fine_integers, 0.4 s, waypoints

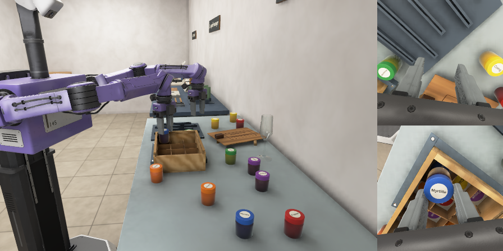R 482 182 93, 0 0 -100, 41 91 0, 43. L 558 460 107, 0 0 -100, 56 83 1, 51. Base. Camera 857 -769 434, -26 92 -30, 96 27 -1
48191,18216,9348,6551,30698,-25,4260,55841,45999,10718,9131,30029,78,5070,0,0,0

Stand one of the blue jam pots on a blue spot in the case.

47975,18345,8023,6415,30726,-24,3982,55830,45997,10725,9132,30028,80,5070,1,-1,0
